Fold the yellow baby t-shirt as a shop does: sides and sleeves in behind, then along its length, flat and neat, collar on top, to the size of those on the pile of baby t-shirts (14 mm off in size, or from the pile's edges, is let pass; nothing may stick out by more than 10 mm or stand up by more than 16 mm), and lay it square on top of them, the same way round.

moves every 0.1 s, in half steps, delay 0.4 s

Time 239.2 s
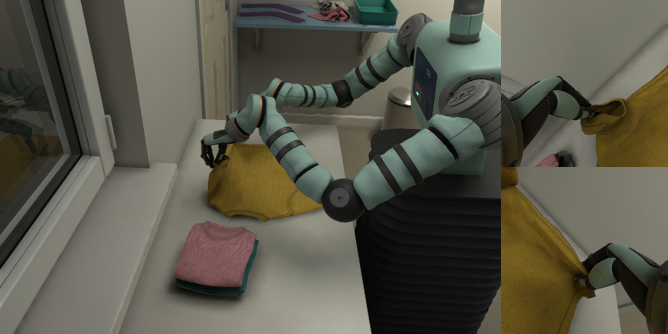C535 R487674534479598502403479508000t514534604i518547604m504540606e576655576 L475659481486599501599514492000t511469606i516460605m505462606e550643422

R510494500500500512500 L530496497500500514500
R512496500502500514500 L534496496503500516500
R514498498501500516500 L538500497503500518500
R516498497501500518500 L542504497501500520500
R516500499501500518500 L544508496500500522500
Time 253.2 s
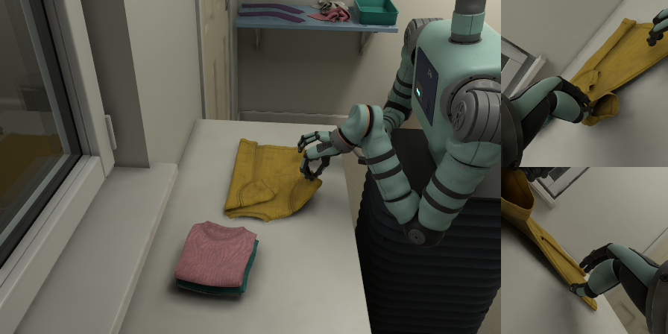C535 R542677517433574505426433506033t512516604i518562605m503562605e626670578 L540664475499600501600502492000t513463602i518452604m503454603e600674440

L486490500499500496500e483492517
L494492501e489496508
L500496500e496500503
L502496500500500500500e498500498
hold
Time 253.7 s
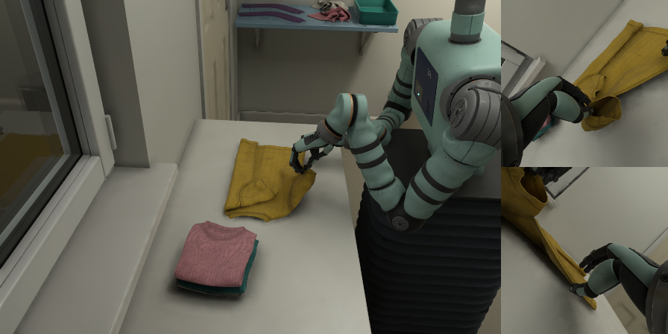C535 R542677518433574505426433506033t512516604i518562605m503562605e626670578 L533660476505600500600495492000t513463602i518452604m503454603e593671448

hold
R500500476500498502500i500499500
R496502454501496504500i500499500m500499500
R495504448501494504500t500501500 L502498498
R494504452501494504500
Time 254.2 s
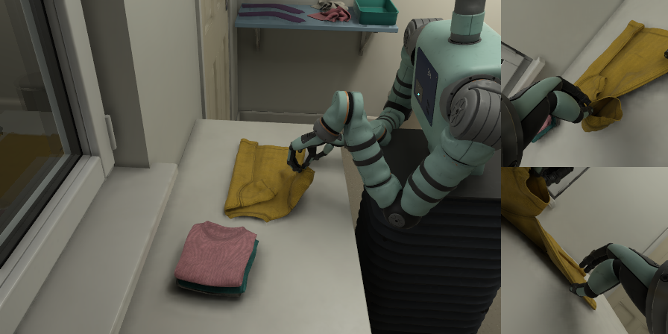C535 R542677518433574505426433506033t512516604i518562605m503562605e626670578 L533660476505600500600495492000t513463602i518452604m503454603e592671448

R493502459501494504500t501505500i500497500m500498500
R492500463501494504500t500501500i500499500m500499500
R491500469e477502484
R490500475498496502500m500501500
R486500478498494502500t500499500
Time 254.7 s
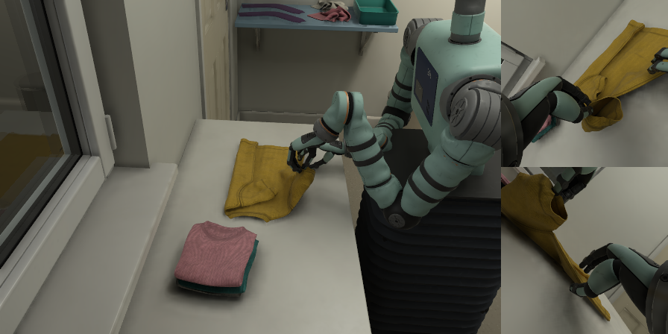C535 R540678505431572503428430503031t512518604i518561605m503561605e622673569 L533660476505600500600495492000t513463602i518452604m503454603e592671448

R483500483501494504500
R482500489500494502500
R481498493500496502500
R480498499
R480496503
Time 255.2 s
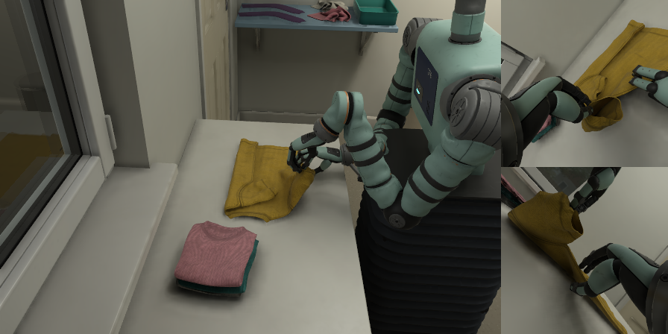C535 R536679498428570500430428500030t512518604i518560605m503561605e616673566 L533660476505600500600495492000t513463602i518452604m503454603e593671447

R485496507
R492498510
R499498516
R504496522
R504496526500502500500
